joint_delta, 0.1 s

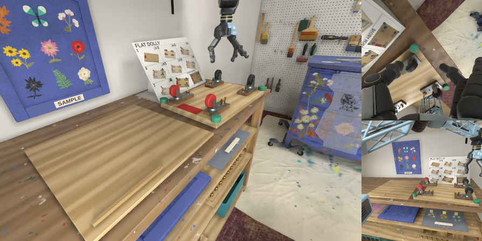R joints 41 64 -30 48 29 74 82, 614 -690 158, 1 -1 -100, -83 -56 0, 92, tips 0 -59 176, 30 124 157, 0 56 178, -30 123 159. Torso joints 497. Base. Camera 357 304 321, 42 -77 -48, -89 -46 -4

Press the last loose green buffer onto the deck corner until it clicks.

R461432494621492460484501t500499500i500500501m500500500r500503497 B500500500
